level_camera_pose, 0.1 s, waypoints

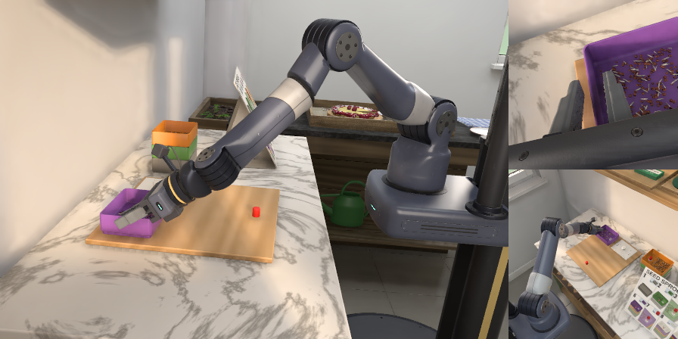R -235 414 845, -82 57 7, 9 0 100, 24. Base. Camera 466, 2 33 95, 100 -7 0
R441603461418557507509500600024 B500500500

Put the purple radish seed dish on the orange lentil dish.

R441603461418557507509500600000 B500501500
